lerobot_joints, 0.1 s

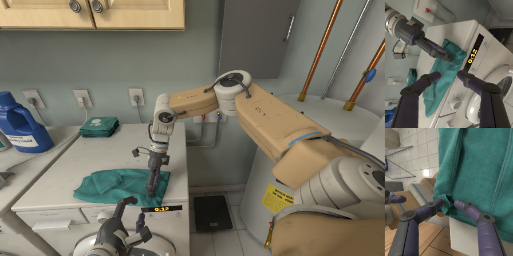R joints 105 32 -121 80 -53 39 -166, 433 -206 30, -17 43 -89, 62 -65 -43, 19, tips 0 -18 145, 0 17 146. L joints 36 4 -69 114 -6 -67 68, 373 -129 74, 59 -65 -48, -62 2 -79, 30, tips 0 23 146, 0 -23 147. Torso joints 458. Base. Head -45 31. Camera 89 -65 499, 60 -60 -52, -70 -71 0
{"right_j1.pos": 105.5, "right_j2.pos": 31.8, "right_j3.pos": -120.7, "right_j4.pos": 79.7, "right_j5.pos": -53.4, "right_j6.pos": 39.3, "right_j7.pos": -166.3, "right_grip.pos": 15, "right_thumb_x.pos": 0.0, "right_thumb_y.pos": -18.2, "right_thumb_z.pos": 145.3, "right_index_x.pos": 0.0, "right_index_y.pos": 17.2, "right_index_z.pos": 145.6, "left_j1.pos": 35.9, "left_j2.pos": 3.8, "left_j3.pos": -69.0, "left_j4.pos": 114.1, "left_j5.pos": -6.0, "left_j6.pos": -66.6, "left_j7.pos": 68.3, "left_grip.pos": 23, "left_thumb_x.pos": 0.0, "left_thumb_y.pos": 23.4, "left_thumb_z.pos": 146.1, "left_index_x.pos": 0.0, "left_index_y.pos": -22.9, "left_index_z.pos": 146.9, "t1.pos": 457.5, "forward.pos": 0.0, "left.pos": 0.0, "turn_left.pos": 0.0, "pan.pos": -44.7, "tilt.pos": 31.5}

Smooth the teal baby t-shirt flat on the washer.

{"right_j1.pos": 105.3, "right_j2.pos": 31.9, "right_j3.pos": -120.2, "right_j4.pos": 81.0, "right_j5.pos": -53.3, "right_j6.pos": 38.3, "right_j7.pos": -165.2, "right_grip.pos": 11, "right_thumb_x.pos": 0.0, "right_thumb_y.pos": -15.5, "right_thumb_z.pos": 145.3, "right_index_x.pos": 0.0, "right_index_y.pos": 13.4, "right_index_z.pos": 145.0, "left_j1.pos": 35.9, "left_j2.pos": 3.9, "left_j3.pos": -69.0, "left_j4.pos": 114.1, "left_j5.pos": -6.0, "left_j6.pos": -66.6, "left_j7.pos": 68.3, "left_grip.pos": 24, "left_thumb_x.pos": 0.0, "left_thumb_y.pos": 22.7, "left_thumb_z.pos": 146.4, "left_index_x.pos": 0.0, "left_index_y.pos": -22.7, "left_index_z.pos": 147.2, "t1.pos": 457.6, "forward.pos": 0.0, "left.pos": 0.0, "turn_left.pos": 0.0, "pan.pos": -44.7, "tilt.pos": 31.5}
